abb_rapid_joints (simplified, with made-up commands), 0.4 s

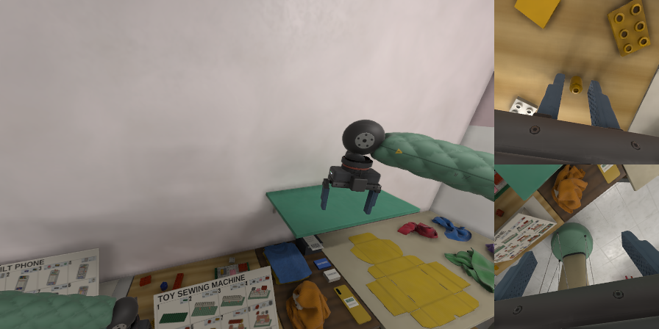R joints 94 52 -74 124 -77 105 -107, 610 -197 581, 0 0 -100, 0 -100 0, 110. L joints 63 81 -115 123 51 -52 76, 408 475 20, 0 0 -100, 33 -95 0, 31. Torso joints 854. Base. Camera 153 19 873, 92 16 -35, 17 -99 0
T_ROB_R: MoveAbsJ [94.0,52.4,-73.7,123.6,-77.2,104.6,-106.8], v10, fine, tool0;
T_ROB_R: g_MoveTo 110.0;
T_ROB_L: MoveAbsJ [63.4,81.3,-115.1,123.1,51.5,-51.8,75.7], v10, fine, tool0;
T_ROB_L: g_MoveTo 31.3;
Set_torso [853.7];
Set_base [0.0,0.0,0.0];

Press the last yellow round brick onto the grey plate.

T_ROB_L: MoveAbsJ [63.4,81.3,-115.1,123.0,51.7,-51.7,75.5], v10, fine, tool0;
T_ROB_L: g_MoveTo 0.3;
Set_base [-0.1,0.0,0.0];
